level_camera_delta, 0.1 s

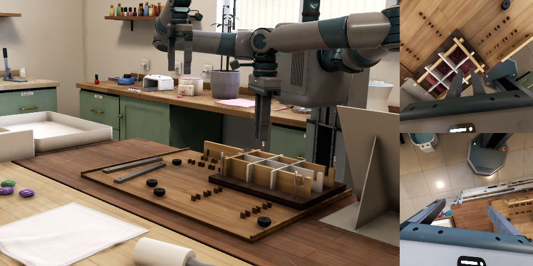R -74 151 1836, 0 100 0, 46 0 -89, 128. L 179 287 1336, 0 100 -1, -24 1 97, 24. Base. Camera 425, 1 21 98, 100 -3 0

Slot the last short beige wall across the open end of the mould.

R500500500500500500500 L465503577501557499500 B500500500
